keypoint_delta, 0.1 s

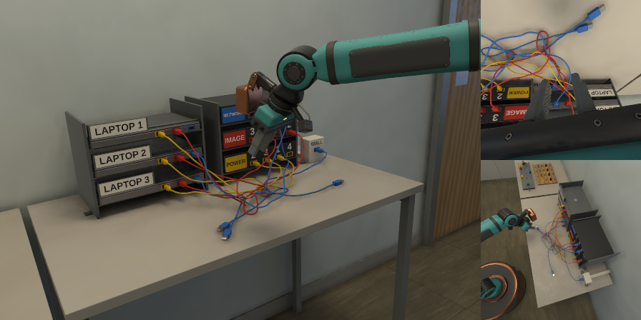R 31 268 956, -41 85 32, -60 1 -80, 31. Camera 471, -1 30 96, 100 5 0

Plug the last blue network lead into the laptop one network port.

R480513466501506489506505485
